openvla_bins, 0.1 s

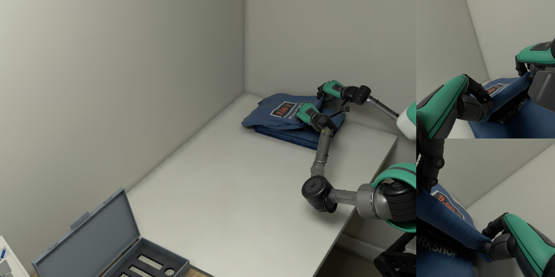R 497 -171 2202, -16 35 92, -67 -73 16, 0, tips 11 43 123, 22 57 125, 4 60 127, -13 52 122, -28 53 109. L 413 -90 2089, 8 26 96, 55 80 -26, 0, tips 20 -44 123, 21 -59 127, 4 -55 125, -12 -50 119, -28 -51 109. Base. Camera 1255, -4 -82 -57

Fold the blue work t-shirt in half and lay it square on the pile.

130 130 128 127 128 128 0 128 128 128 128 128 128 128 128 128 128 128 128 128 128 128 130 130 128 127 128 127 0 128 128 128 128 128 128 128 128 128 128 128 128 128 128 128 128 128 128
